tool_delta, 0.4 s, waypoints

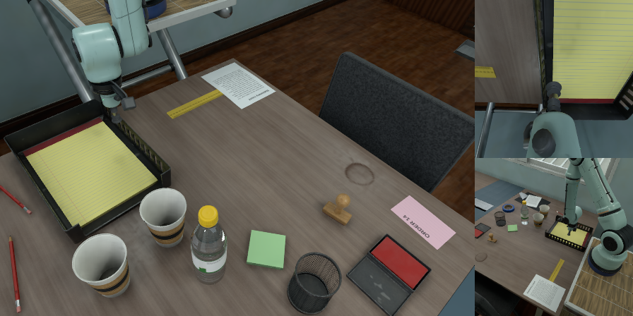R -269 573 628, 0 100 -1, -54 -1 -84, 40. Camera 673, 4 74 67, 100 -5 0

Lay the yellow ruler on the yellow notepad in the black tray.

R525358499501499542500
